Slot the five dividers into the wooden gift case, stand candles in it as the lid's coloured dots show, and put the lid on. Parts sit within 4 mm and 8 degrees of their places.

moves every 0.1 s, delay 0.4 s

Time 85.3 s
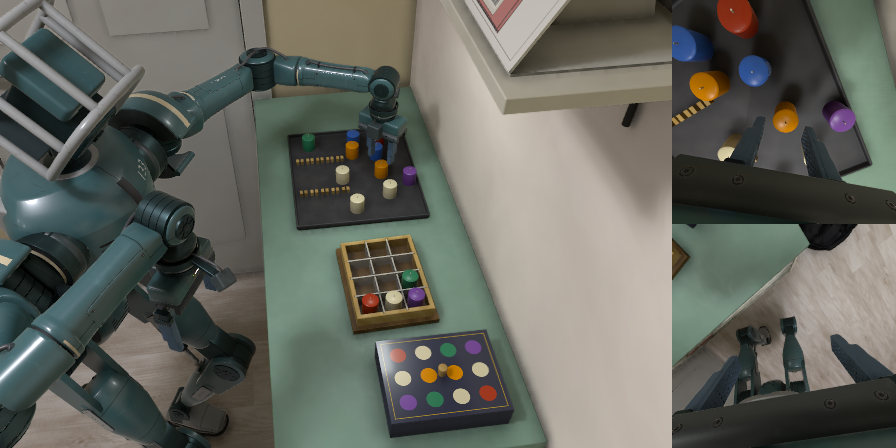C545 R445692396500600500472500404110e405650333 L526742554500600500582500443046e452688570

L502510499
L502512500e501499499
L500512500
L500510500
L500507500500500500483
L500503500
hold
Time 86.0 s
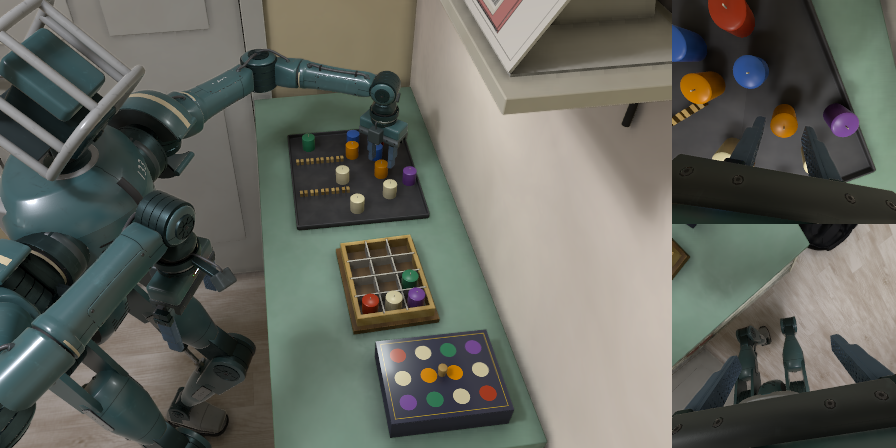C545 R445692396500600500472500404110e405650333 L526746554500600500582500443046e453688569

hold
L500499500
L500491500500500500494
L500482500
L500474500
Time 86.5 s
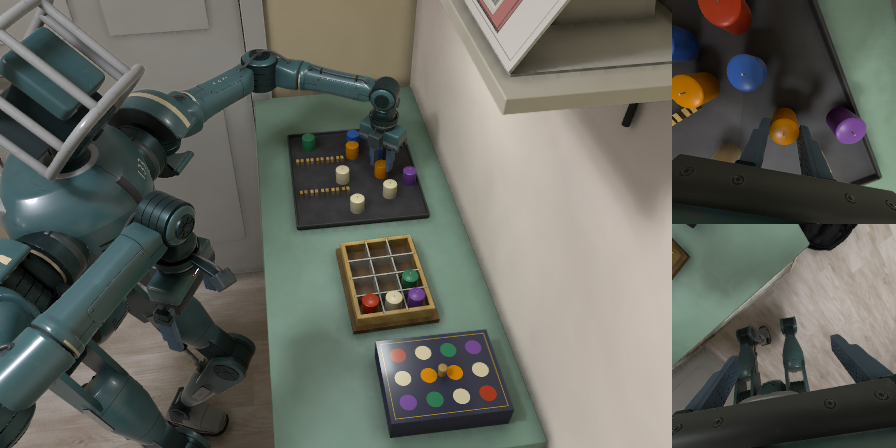C545 R445692396500600500472500404110e405650333 L526749553500600500582500443033e453689569

L500470498
L500473491
L500480479
L500488460
L500493443
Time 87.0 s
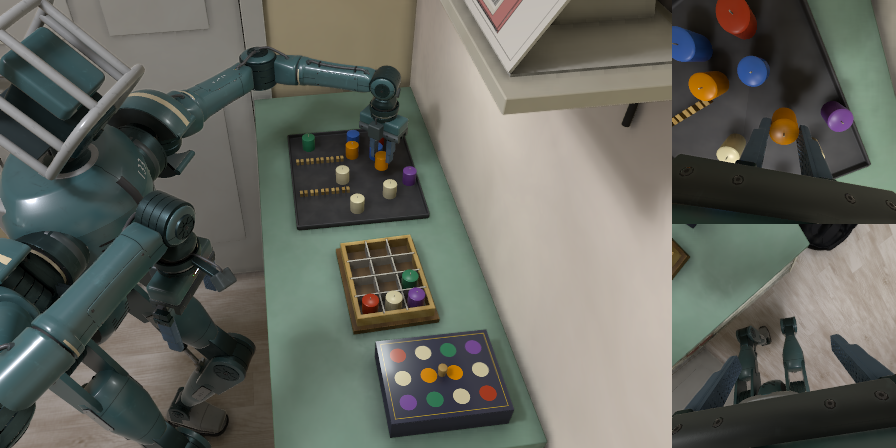C545 R445692396500600500472500404110e405650333 L526738553500600500582500443033e453687569

L499497436e521499482
L499499434
L499500435
L498501435
L498500435
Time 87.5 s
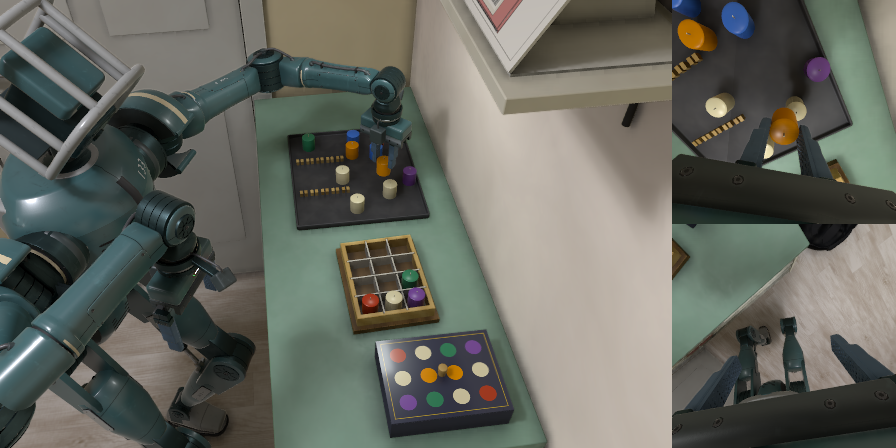C545 R445692396500600500472500404110e405650333 L526732529500600501582500443033e460686563

L499500436e524501463
L499501436499500500500e523498460
L498501436
L498501436
L499502438
